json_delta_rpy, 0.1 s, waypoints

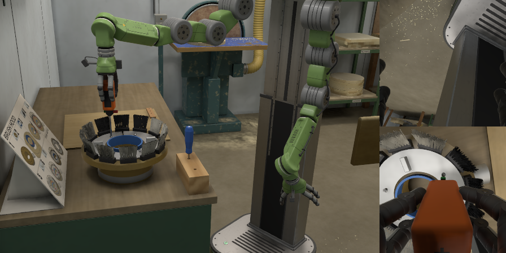R 689 -284 1116, 0 1 -100, -71 -70 -1, 35, tips 18 -25 146, 18 26 146, -18 25 145, -18 -25 146. L 89 215 643, -53 0 -85, 36 -90 -23, 126, tips 18 74 147, 18 -74 147, -18 -74 147, -18 74 147. Base. Camera 1497 944 1577, -66 -65 -37, -71 70 2

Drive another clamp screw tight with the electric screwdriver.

{"right": {"position": {"x": 0.0, "y": 0.0, "z": 14.0}, "rotation": {"roll": -0.1, "pitch": -0.2, "yaw": -0.2}, "grip": 0.16, "thumb": {"thumb_x": -0.1, "thumb_y": 32.7, "thumb_z": -14.5}, "index": {"index_x": 1.0, "index_y": -44.5, "index_z": -24.1}, "middle": {"middle_x": 1.0, "middle_y": -44.2, "middle_z": -24.1}, "ring": {"ring_x": 1.0, "ring_y": 42.0, "ring_z": -22.2}}, "left": {"position": {"x": -0.7, "y": 0.3, "z": -0.1}, "rotation": {"roll": -0.4, "pitch": -0.4, "yaw": -0.2}}, "base": {"forward": -0.1, "left": -0.1, "turn_left": -0.1}}
